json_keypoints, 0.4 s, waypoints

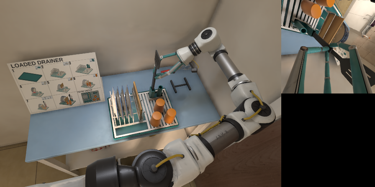R 487 -373 235, -1 74 -67, 0 67 74, 10, tips 0 -2 194, 15 3 198, -16 4 198. Base. Camera -11 -147 899, 51 -16 -84, -22 -97 5
{"arm": {"points": [487.8, -461.8, 315.2, 487.0, -382.9, 223.6, 487.1, -362.8, 245.7], "thumb": [0.0, -2.2, 193.5], "index": [15.4, 3.3, 197.6], "middle": [-15.6, 3.6, 197.8]}, "base": [0.0, 0.0, 0.000]}

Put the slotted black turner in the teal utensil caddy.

{"arm": {"points": [486.0, -463.3, 277.0, 484.9, -380.4, 189.7, 484.7, -367.1, 204.6], "thumb": [0.0, 0.7, 192.6], "index": [-9.6, -0.7, 188.6], "middle": [9.3, -0.6, 188.8]}, "base": [-0.1, -0.1, 0.000]}
